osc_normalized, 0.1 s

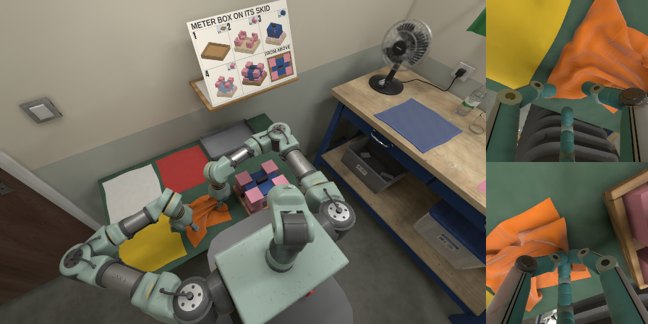R 409 -1 45, 0 0 -100, -86 -50 -1, 0, tips 0 -7 145, 8 4 145, -7 0 144. L 359 169 75, 0 -10 -99, 87 -49 5, 37, tips 0 31 144, 22 -12 143, -21 -12 143. Base. Camera -52 143 993, 51 -29 -81, -49 -87 0

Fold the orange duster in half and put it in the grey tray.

[0.000, 0.000, 0.000, 0.000, 0.000, 0.000, 0.64, 0.000, 0.000, 0.000, 0.000, 0.000, 0.000, 0.000, 0.000, 0.000, 0.038, 0.030, -0.001, 0.069, 0.000, -0.002, 0.15, 0.000, 0.000, 0.000, 0.000, 0.000, 0.000, 0.000, 0.000, 0.000, 0.000, 0.000, 0.000]
